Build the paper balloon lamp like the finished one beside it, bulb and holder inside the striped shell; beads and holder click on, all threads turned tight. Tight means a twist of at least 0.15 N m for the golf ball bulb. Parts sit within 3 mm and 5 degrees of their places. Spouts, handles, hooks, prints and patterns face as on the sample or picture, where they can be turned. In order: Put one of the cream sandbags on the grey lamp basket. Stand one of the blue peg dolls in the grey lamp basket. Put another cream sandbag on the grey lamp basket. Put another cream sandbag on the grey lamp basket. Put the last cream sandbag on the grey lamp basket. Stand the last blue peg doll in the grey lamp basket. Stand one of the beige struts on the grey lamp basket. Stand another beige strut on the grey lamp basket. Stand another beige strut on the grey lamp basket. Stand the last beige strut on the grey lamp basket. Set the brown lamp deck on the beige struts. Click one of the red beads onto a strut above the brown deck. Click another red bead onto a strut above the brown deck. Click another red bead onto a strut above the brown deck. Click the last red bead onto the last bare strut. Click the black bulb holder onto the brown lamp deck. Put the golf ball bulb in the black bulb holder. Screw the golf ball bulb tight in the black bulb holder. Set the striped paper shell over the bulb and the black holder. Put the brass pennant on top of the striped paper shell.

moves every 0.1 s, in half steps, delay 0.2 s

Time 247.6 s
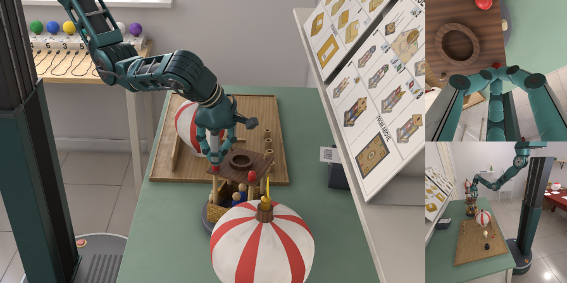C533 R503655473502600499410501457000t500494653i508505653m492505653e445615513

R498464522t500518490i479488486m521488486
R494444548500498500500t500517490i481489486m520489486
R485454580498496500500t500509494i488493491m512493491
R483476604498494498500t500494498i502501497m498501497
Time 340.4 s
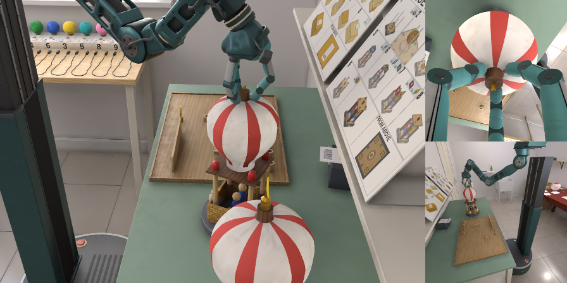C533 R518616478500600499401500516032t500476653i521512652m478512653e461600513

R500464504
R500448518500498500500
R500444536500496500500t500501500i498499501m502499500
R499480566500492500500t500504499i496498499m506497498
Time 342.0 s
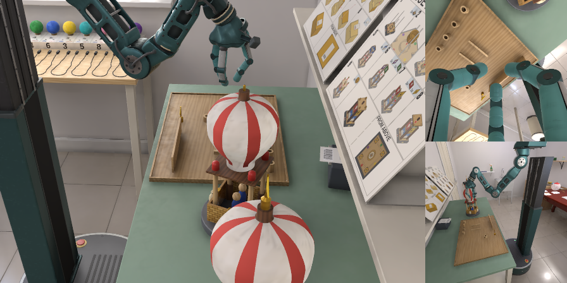C533 R510632531500600499402500481027t500478653i519511652m481511653e453624543

R457554584500476502500
R457556584502476500500
R457556582502476500500
R457556584502476500500
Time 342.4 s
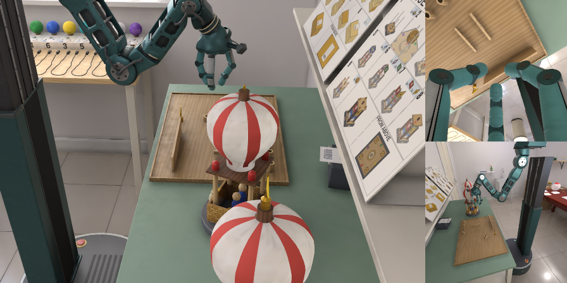C533 R500645552500600499408499460027t500478653i519511652m481511653e436635555

R457556584502478500500
R457554582502480500500
R457554582500480500500
R457556584500480500500
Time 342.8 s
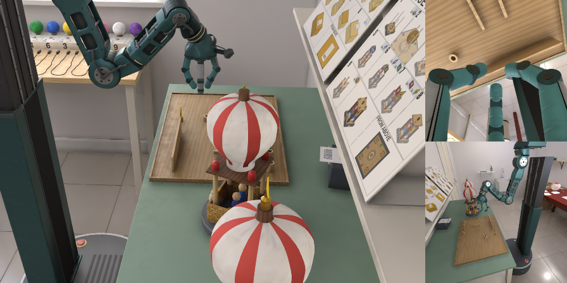C533 R492656568500600499415500447027t500478653i519511652m481511653e425639560

R459558584502482500500
R459558580502484500500
R461560574502486500500
R469558558502488500500
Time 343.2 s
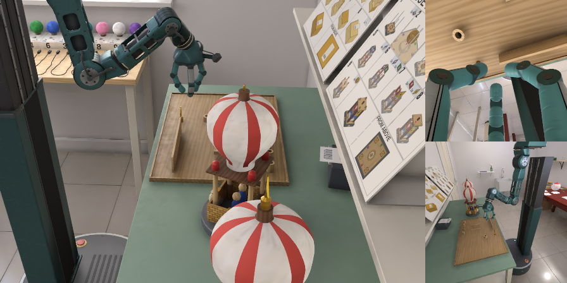C533 R481670588500600499425499434027t500478653i519511652m481511653e410642562

R478554542502492500500
R488546524502496500500
R496534510
R500518502
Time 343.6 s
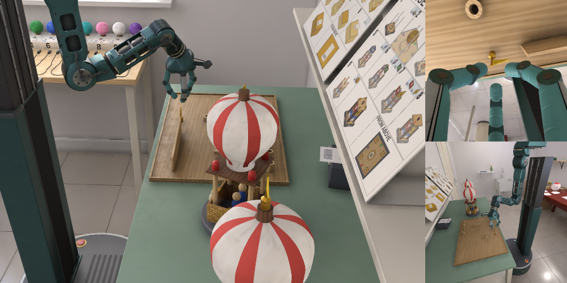C533 R476681599500600499430499428027t500478653i519511652m481511653e406642561

hold
hold
hold
R500512500t500502499i498499499m503498499
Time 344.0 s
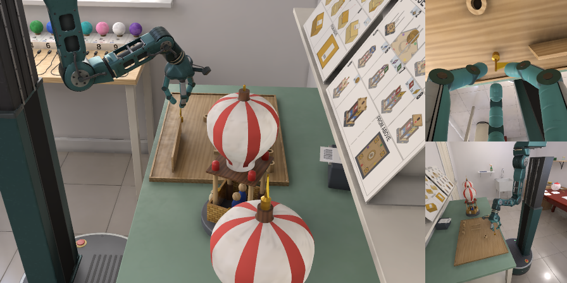C533 R475686601500600500431500428027t500478653i519511652m481511653e405642560

R500526500t500507497i492495497m509495496
R500540500500502500500t500502499i498499499m503498499
R500550500t500507498i492495497m508495496
R496558502t500497502i504502504m495503502
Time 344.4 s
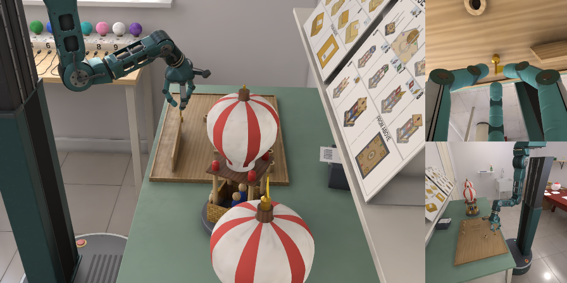C533 R475690601500600500430500428018t500481651i515509651m486508651e404642560

R496568508502502502500
R494570514
R510506512498500502500t500497500i514508516m496502501 B500500500
Rt500498500i517510521
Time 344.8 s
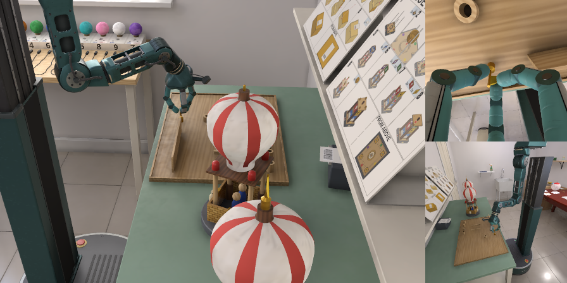C533 R476694598504600500429503430016t500480652i508504636m483510652e403642560

Ri522513517
Ri505503503
Ri496498497
hold
